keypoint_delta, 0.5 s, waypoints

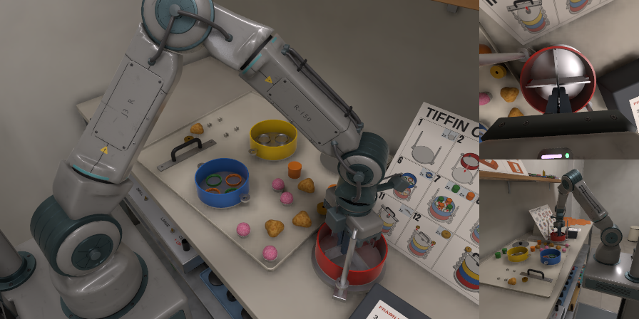R 178 603 440, 0 100 0, 38 0 -93, 2. Base. Camera 668, -3 64 77, 100 5 0

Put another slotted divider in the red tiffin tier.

R501503501501499496497499504 B500500500
